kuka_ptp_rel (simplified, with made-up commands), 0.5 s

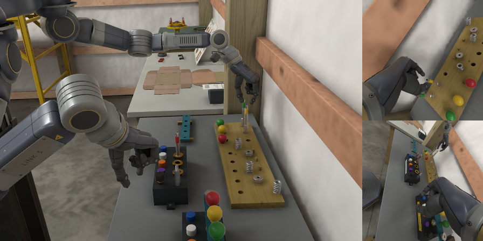R joints 85 48 -62 111 85 -101 -46, 363 -293 213, 0 0 -100, 47 88 0, 17, tips 15 24 124, 15 69 125, 7 43 74, -10 40 66, -21 39 59. L joints 33 71 -69 47 76 -57 -24, 693 242 153, 1 0 -100, -87 50 -1, 10, tips 15 -29 124, 15 -65 125, 7 -43 74, -10 -40 66, -21 -39 59. Torso joints 677. Base. Camera 481 -848 598, -2 90 -43, 100 1 -4

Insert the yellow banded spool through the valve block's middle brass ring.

R: PTP_REL {A1 0.06, A2 -0.03, A3 -0.01, A4 0.06, A5 0.01, A6 -0.02, A7 0.00}
R: GRIP(17.0)
L: PTP_REL {A1 -1.49, A2 -2.59, A3 0.25, A4 -3.21, A5 -0.70, A6 2.40, A7 -2.49}
L: GRIP(3.1)
L: SET_thumb({thumb_x -0.1, thumb_y -4.2, thumb_z 0.0})
L: SET_index({index_x 0.1, index_y 5.7, index_z 0.1})
